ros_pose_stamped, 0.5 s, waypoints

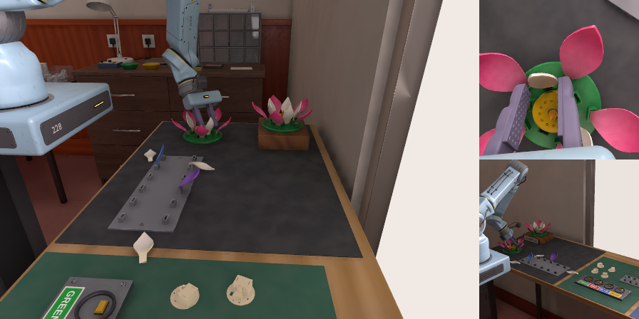R 454 155 47, 36 -44 -82, -72 -69 6, 31. Camera 609 -619 324, -6 90 -44, 100 7 0
pose: {position: {x: 0.4539, y: 0.1546, z: 0.0467}, orientation: {x: 0.880, y: -0.370, z: 0.262, w: 0.141}}
gripper: {position: 0.0309}

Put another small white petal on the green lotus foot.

pose: {position: {x: 0.4516, y: 0.1521, z: 0.0477}, orientation: {x: 0.880, y: -0.370, z: 0.262, w: 0.141}}
